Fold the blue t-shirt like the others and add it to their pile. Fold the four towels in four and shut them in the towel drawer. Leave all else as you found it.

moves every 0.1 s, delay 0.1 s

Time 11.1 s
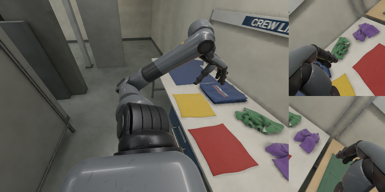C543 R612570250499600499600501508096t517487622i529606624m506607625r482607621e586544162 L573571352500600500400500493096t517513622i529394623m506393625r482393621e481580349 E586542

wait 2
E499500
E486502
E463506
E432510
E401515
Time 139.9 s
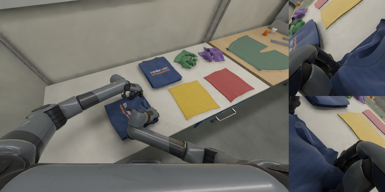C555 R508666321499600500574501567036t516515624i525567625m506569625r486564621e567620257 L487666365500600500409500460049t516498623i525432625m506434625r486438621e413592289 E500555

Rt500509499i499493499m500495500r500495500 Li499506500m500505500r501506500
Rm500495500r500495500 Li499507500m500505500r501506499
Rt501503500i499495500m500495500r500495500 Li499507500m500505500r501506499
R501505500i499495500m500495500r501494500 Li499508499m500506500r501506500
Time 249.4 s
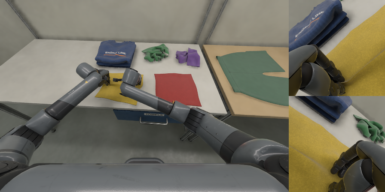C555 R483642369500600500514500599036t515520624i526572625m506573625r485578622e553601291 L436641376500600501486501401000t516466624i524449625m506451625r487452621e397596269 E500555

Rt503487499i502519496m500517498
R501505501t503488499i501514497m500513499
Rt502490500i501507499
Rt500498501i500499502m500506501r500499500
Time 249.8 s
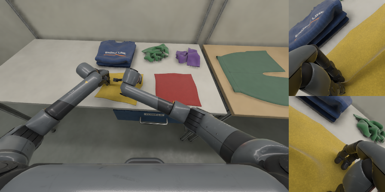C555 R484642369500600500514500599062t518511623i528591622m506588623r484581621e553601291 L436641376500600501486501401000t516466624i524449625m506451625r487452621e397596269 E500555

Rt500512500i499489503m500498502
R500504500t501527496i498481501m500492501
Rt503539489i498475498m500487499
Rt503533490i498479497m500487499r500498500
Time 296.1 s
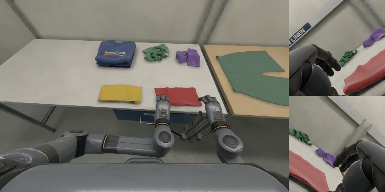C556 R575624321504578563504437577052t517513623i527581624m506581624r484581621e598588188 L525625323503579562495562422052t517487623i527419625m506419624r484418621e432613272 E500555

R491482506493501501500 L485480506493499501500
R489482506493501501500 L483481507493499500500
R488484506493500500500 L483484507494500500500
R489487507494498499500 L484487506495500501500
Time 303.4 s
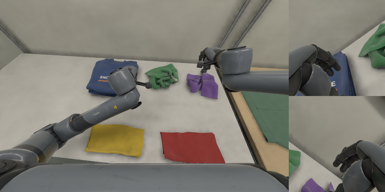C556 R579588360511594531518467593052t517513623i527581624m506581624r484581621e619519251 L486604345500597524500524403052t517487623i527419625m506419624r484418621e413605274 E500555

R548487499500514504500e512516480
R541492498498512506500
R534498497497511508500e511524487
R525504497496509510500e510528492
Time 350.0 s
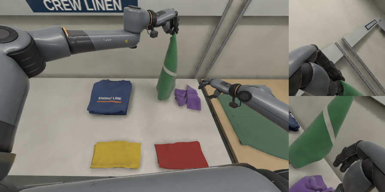C553 R588623351482594529451466580052t517513623i527581624m506581624r484581621e626566234 L535555387554576535435564459000t513460623i524449625m506445626r487453621e424532303 E495552

L482507482497498504500
L483509483497498504500
L484510483496498504500
L484512483497498503500
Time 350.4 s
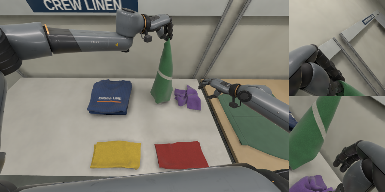C553 R588623351482594529451466580052t517513623i527581624m506581624r484581621e626566234 L528559379548581533433559454000t513460623i524449625m506445626r487453621e416526299 E495552

L485512484498499503500
L485514485498499502500
L485515485498499502500
L485517485498499502500
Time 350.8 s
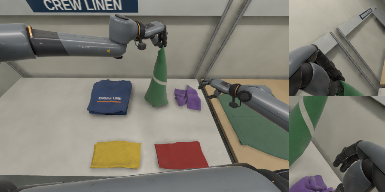C553 R588623351482594529451466580052t517513623i527581624m506581624r484581621e626566234 L521565372545584532432555451000t513460623i524449625m506445626r487453621e409526295 E495552

L486517485498499502500
L487518486498499502500
L487519486498499502500
L487520486498499502500e490502493
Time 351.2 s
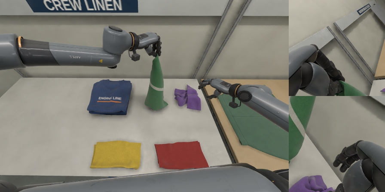C553 R588623351482594529451466580052t517513623i527581624m506581624r484581621e626566234 L515573366542586531432552448000t513460623i524449625m506445626r487453621e403529291 E495552

L487520486498499502500e490502493
L487521486498499503500e490504493
L487521487e490506493
L487521487498499502500e490508493
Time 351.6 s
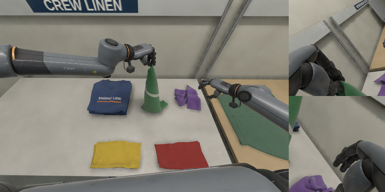C553 R588623351482594529451466580052t517513623i527581624m506581624r484581621e626566234 L509582360538588529431548446000t513460623i524449625m506445626r487453621e398531288 E495552

L488521486498499502500
L488521486498499502500
L488520487498499502500
L488520487498499503500
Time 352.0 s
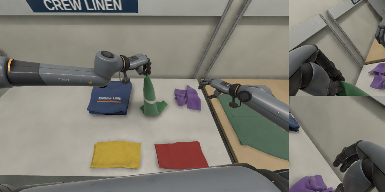C553 R588623351482594529451466580052t517513623i527581624m506581624r484581621e626566234 L504591354535589528431545444000t513460623i524449625m506445626r487453621e393536285 E495552

L488521486
L488520486499499502500
L488520486
L488520486499499501500
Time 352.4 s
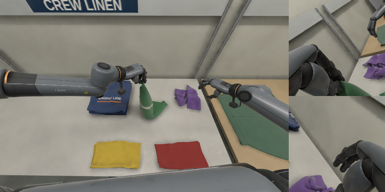C553 R588623351482594529451466580052t517513623i527581624m506581624r484581621e626566234 L498600348532591527430542442000t513460623i524449625m506445626r487453621e389540281 E495552

L488521486
L489520487499499500500
L489521487
L489521486499499501500
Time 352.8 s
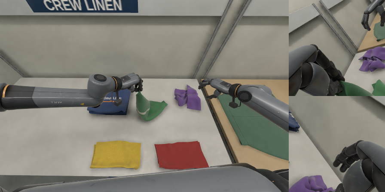C553 R588623351482594529451466580052t517513623i527581624m506581624r484581621e626566234 L493609342531591527431541440000t513460623i524449625m506445626r487453621e385548276 E495552

L488521486
L488521486499499501500e493511488
L489521486e494513488
L490521486500499500500e494515487
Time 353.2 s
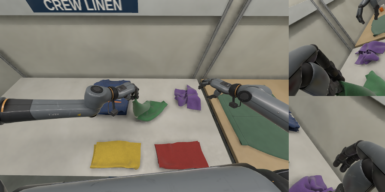C553 R588623351482594529451466580052t517513623i527581624m506581624r484581621e626566234 L488618336530592526432540439000t513460623i524449625m506445626r487453621e382554270 E495552

L489522487500499501500e494515486
L489522487499499501500e494515485
L489521486499499500500e495516484
L490521486499499500500e495515484
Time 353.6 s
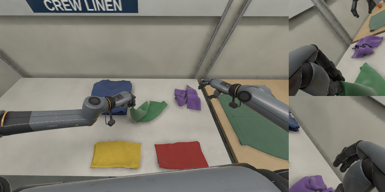C553 R588623351482594529451466580052t517513623i527581624m506581624r484581621e626566234 L483628330529592526433539437000t513460623i524449625m506445626r487453621e379561263 E495552

L490522487499499501500e496514485
L490522487e497514485
L490522487500499501500e497514484
L491520488
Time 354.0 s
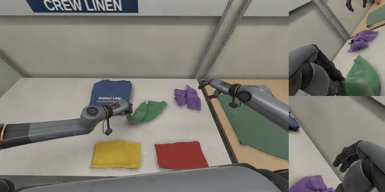C553 R588623351482594529451466580052t517513623i527581624m506581624r484581621e626566234 L479637325527593526433538436000t513460623i524449625m506445626r487453621e378567257 E495552

L492518489499499500500
L494514491499499500500
L496510494
L498506497
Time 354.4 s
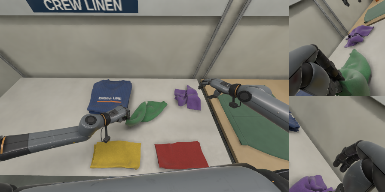C553 R588623351482594529451466580052t517513623i527581624m506581624r484581621e627566234 L476644320527593526434537435000t513460623i524449625m506445626r487453621e377572251 E495552

hold
hold
hold
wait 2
R493501502500501500500
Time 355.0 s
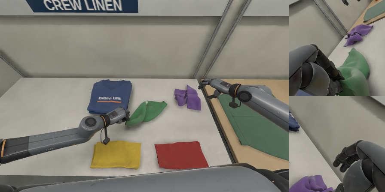C553 R588623351482594529451466580052t517513623i527581624m506581624r484581621e626566234 L475645320527593526434537435000t513460623i524449625m506445626r487453621e377572251 E495552

R486503505499502499500
R478506508497504499500
R472509509497505499500
R468511510497506498500
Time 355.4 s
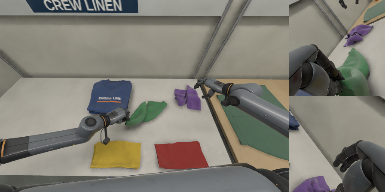C553 R580626354485595526454470584052t517513623i527581624m506581624r484581621e626570238 L475645320527593526434537435000t513460623i524449625m506445626r487453621e377572251 E495552

R467513511496506498500
R466515512496506498500
R467517512497507498500
R469518511497507499500
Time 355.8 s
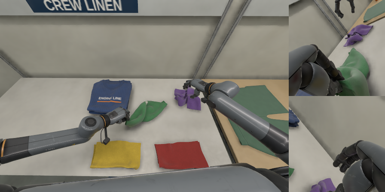C553 R565632359491597521462477590052t517513623i527581624m506581624r484581621e617589246 L475645320527593526434537435000t513460623i524449625m506445626r487453621e377572251 E495552

R470518510496506499500
R471520510496506498500
R473521510496506498500
R473523509496506499500
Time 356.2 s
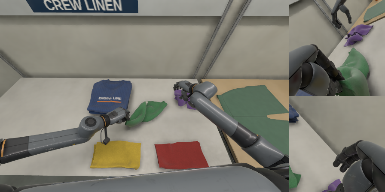C553 R553641363495599516470483594052t517513623i527581624m506581624r484581621e606602254 L475645320527593526434537435000t513460623i524449625m506445626r487453621e377572251 E495552

R474524509495507499500
R476527508495507498500
R478529508495506499500
R480528507496505499500
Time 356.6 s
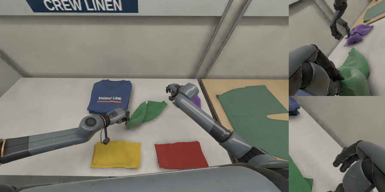C553 R543653367498600508480492598052t517513623i527581624m506581624r484581621e594609261 L475645320527593526434537435000t513460623i524449625m506445626r487453621e377572251 E495552

R483526506497505499500
R487521504497504499500
R492515503498503500500
R496508501499502500500
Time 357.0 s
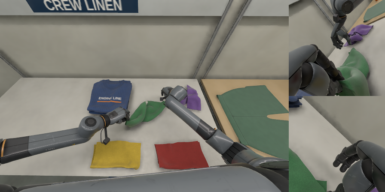C553 R537662369499600504486496599052t517513623i527581624m506581624r484581621e586613265 L475645320527593526434537435000t513460623i524449625m506445626r487453621e377572251 E495552

R499502500
hold
hold
R500501498
R501503496
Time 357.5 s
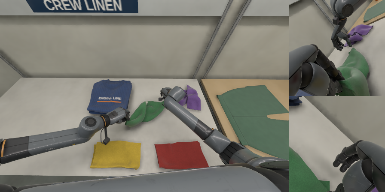C553 R536663369500600504487496599052t517513623i527581624m506581624r484581621e585613265 L475645320527593526434537435000t513460623i524449625m506445626r487453621e377572251 E495552

R502505494499501500500
R502506493499502500500
R501508492500502500500
R501509492500502500500
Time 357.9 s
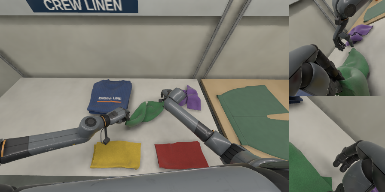C553 R537665366500600503488497599052t517513623i527581624m506581624r484581621e585614262 L475645320527593526434537435000t513460623i524449625m506445626r487453621e377572251 E495552

R501510495499502500500
R501511497499502500500
R500510498
R500510498
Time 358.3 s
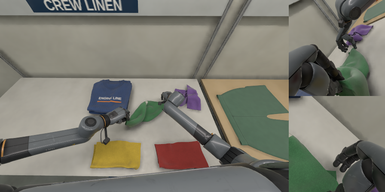C553 R537670364500600502491498600052t517513623i527581624m506581624r484581621e584615261 L475645320527593526434537435000t513460623i524449625m506445626r487453621e377572251 E495552

R500508499
R500505500
hold
hold
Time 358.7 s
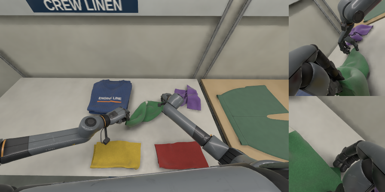C553 R537673364500600502491498600052t517513623i527581624m506581624r484581621e584615260 L475645320527593526434537435000t513460623i524449625m506445626r487453621e377572251 E495552

R500500500
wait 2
R500501500
R500502500
R500503500
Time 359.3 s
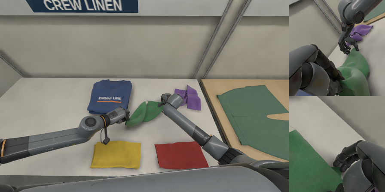C553 R537673364500600502491498600052t517513623i527581624m506581624r484581621e583616260 L475645320527593526434537435000t513460623i524449625m506445626r487453621e377572251 E495552

R500503500
R500502500
R500502500
R500503500
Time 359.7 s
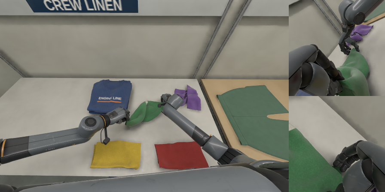C553 R537674364500600502491498600052t517513623i527581624m506581624r484581621e583616260 L475645320527593526434537435000t513460623i524449625m506445626r487453621e377572251 E495552

R500503500
R500503500
hold
R500501499
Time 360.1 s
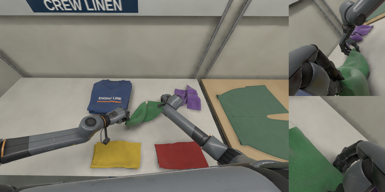C553 R537675364500600502491498600051t517513623i527581624m506581624r484581621e583616260 L475645320527593526434537435000t513460623i524449625m506445626r487453621e377572251 E495552

hold
Ri500500501
R500501500
Ri500499501
R500502500
hold
Rm500500501
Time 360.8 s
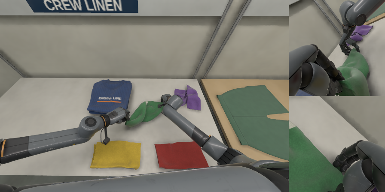C553 R537675364500600503491497600051t517513623i527580625m506581625r484581621e583616260 L475645320527593526434537435000t513460623i524449625m506445626r487453621e377572251 E495552

R500503500
hold
Ri500500499
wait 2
Rt500505500i500495500m500495500r500495500
hold
Rm500495500r500495500
Rt500504500i500495500m500495500r500494500
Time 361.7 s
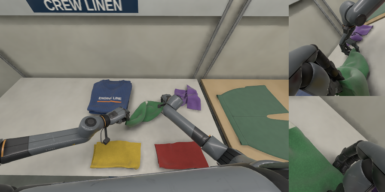C553 R537675364500600503491497600044t517516623i526577624m506577625r485577621e583616260 L475645320527593526434537435000t513460623i524449625m506445626r487453621e377572251 E495552

Rt500504500m500495500r500494500
Ri500496500m500495500r501494500
Rt500504500i500496500m500495500r501494500
Rt500504500i500496500m500495500r501494500
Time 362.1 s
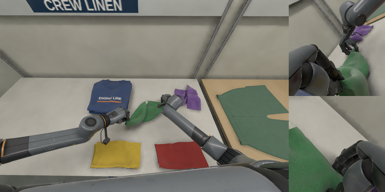C553 R537675364500600502491497600037t517519623i526573624m506572624r485570621e583616261 L475645320527593526434537435000t513460623i524449625m506445626r487453621e377572251 E495552

Rt500504500i500496500m500496500r501494500
Rt500504500i500496500m500496500r501494500
Rt500505500i500496500m500496500r501494500
Rt500505500i500496500m500496500r501494499
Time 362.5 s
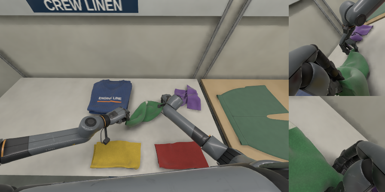C553 R537675364500600502491498600029t517522624i525568624m506566624r486562621e583616261 L475645320527593526434537435000t513460623i524449625m506445626r487453621e377572251 E495552

Rt500505500i500496500m500496500r501494499
Rt500505500i500496500m500496501r501494500
Rt500506500i500495500m500496501
Rt500506500i500495500m500496500r500495500
